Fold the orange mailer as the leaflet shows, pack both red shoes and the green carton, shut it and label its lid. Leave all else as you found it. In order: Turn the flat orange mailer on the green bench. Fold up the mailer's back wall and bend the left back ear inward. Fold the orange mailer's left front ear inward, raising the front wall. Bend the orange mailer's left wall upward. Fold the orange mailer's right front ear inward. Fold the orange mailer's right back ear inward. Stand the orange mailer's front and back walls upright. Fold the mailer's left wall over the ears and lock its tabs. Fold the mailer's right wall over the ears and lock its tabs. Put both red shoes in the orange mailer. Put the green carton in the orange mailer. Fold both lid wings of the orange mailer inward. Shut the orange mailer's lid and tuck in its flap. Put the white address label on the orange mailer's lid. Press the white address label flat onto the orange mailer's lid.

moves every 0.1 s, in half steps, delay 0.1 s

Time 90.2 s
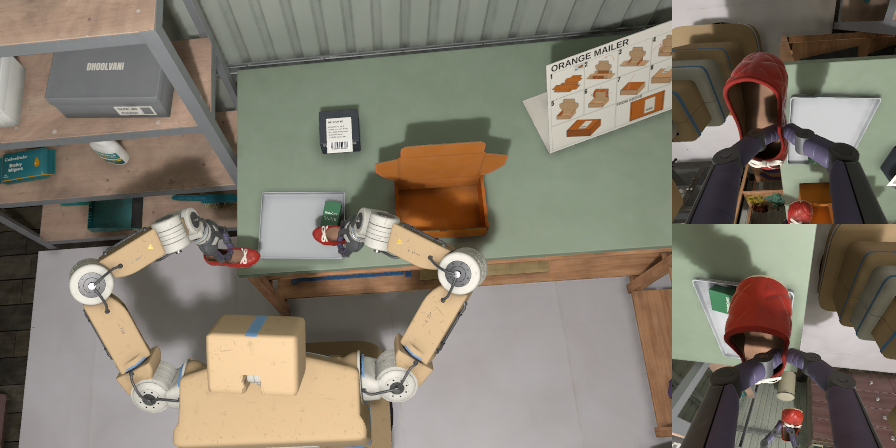C571 R463914378460591508503510401000t500493645i500508646e534841337 L387915376524597501497500600000t500507645i500492646e331836335

hold
R501500497
hold
hold
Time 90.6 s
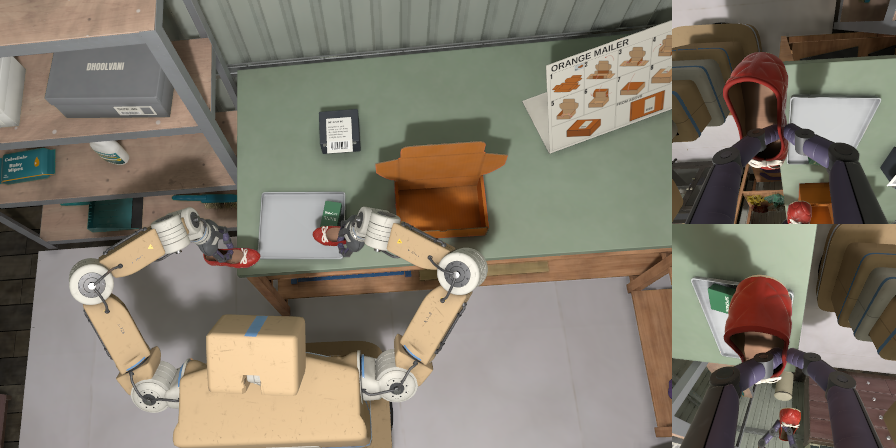C571 R463915378460591508503510401000t500493645i500508646e534841337 L387915376524597501497500600000t500507645i500492646e331836335

L498500497
hold
hold
hold
B500498500
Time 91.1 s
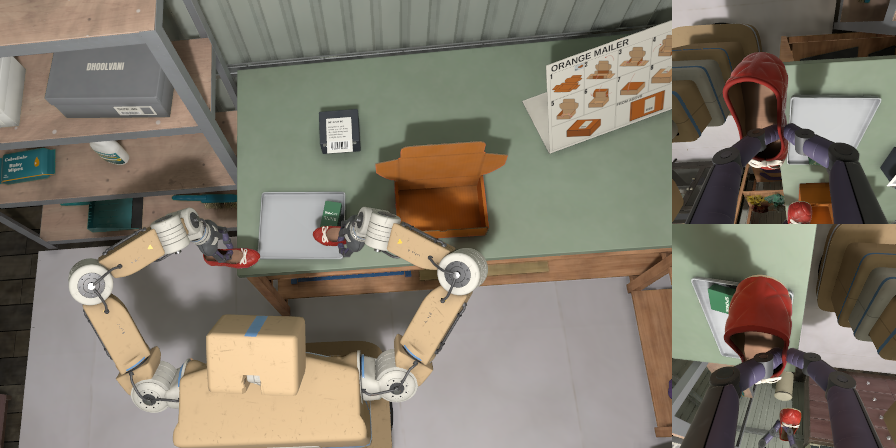C571 R463915378460591508503510401000t500493645i500508646e534841337 L387915375524597501497500600000t500507645i500492646e330836335

L499500498 B501492500
B501483500
B502473500
B503464500
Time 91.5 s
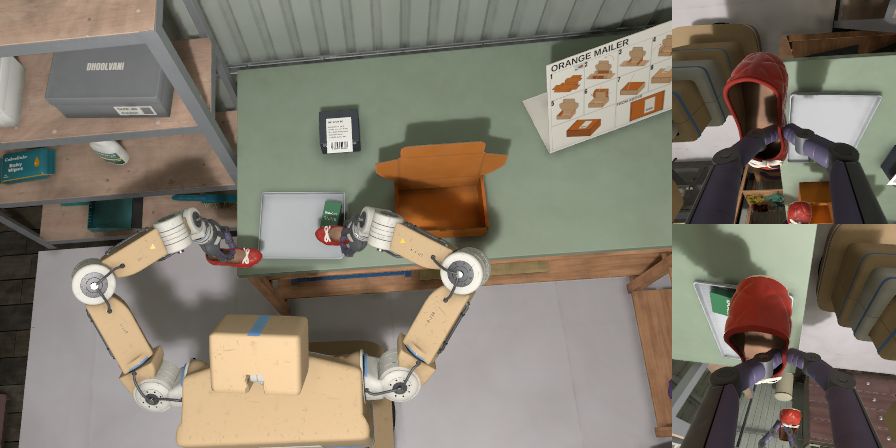C571 R467914378460591508503510401000t500493645i500508646e540841337 L391915376524597501497500600000t500507645i500492646e337836335

B503456499
Ri500479490 B503448499
B504440499
B505436499
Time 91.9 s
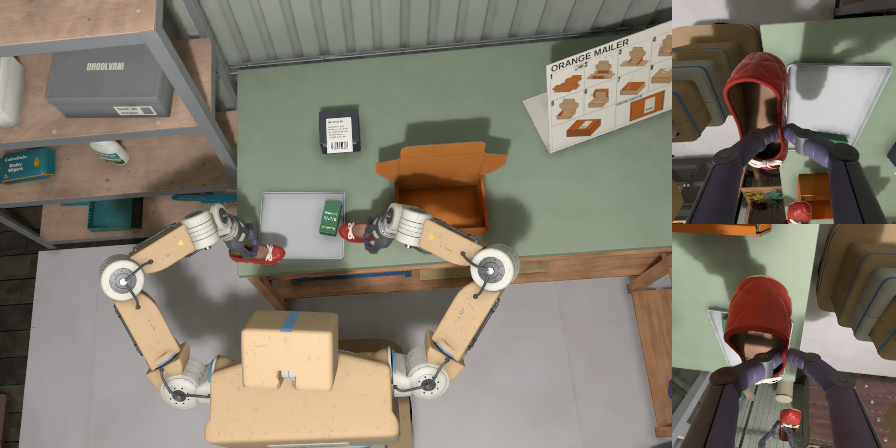C571 R487914380460591508503510401000t500493645i500508646e561841339 L410915378524597501497500600000t500507645i500492646e358836338

B505433499
B505430499
B505428499
B505427499
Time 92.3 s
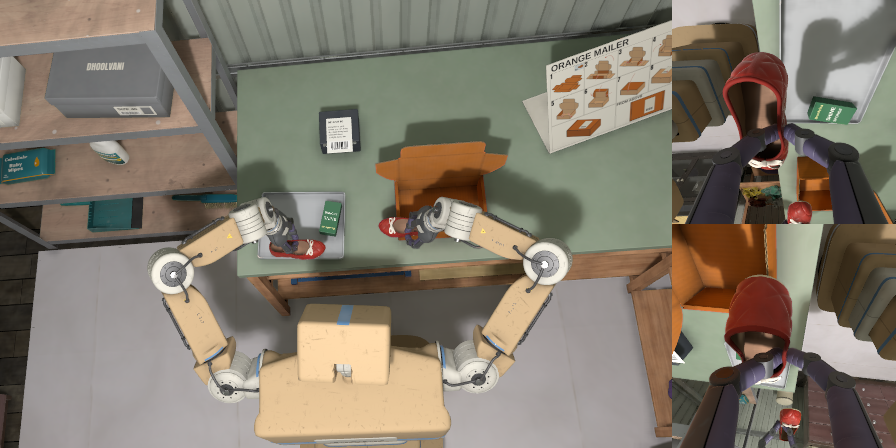C571 R515914383460591508502510401000t500493645i500508646e590841342 L439914381524597501497500600000t500507645i500492646e387836341

B505428499
B505430499
B505435499
B505438500
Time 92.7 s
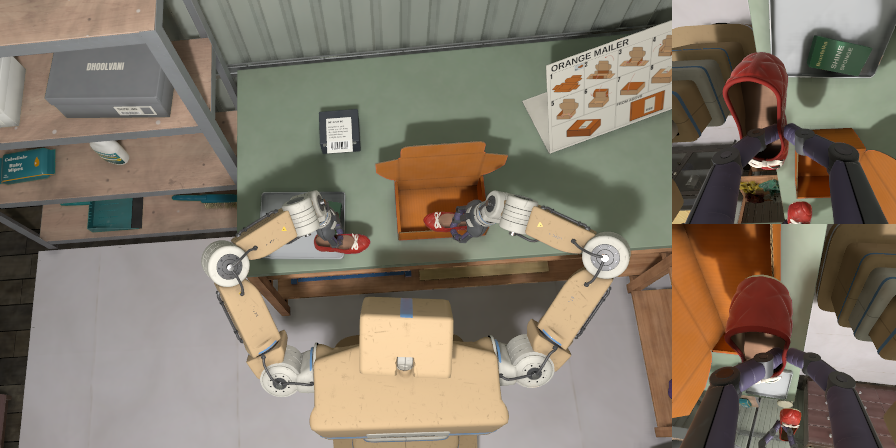C571 R545914386460591509502510401000t500493645i500508646e619841345 L468915384524597501498500600000t500507645i500492646e416836344

B504446500
B503452499
B503460499
B502469500
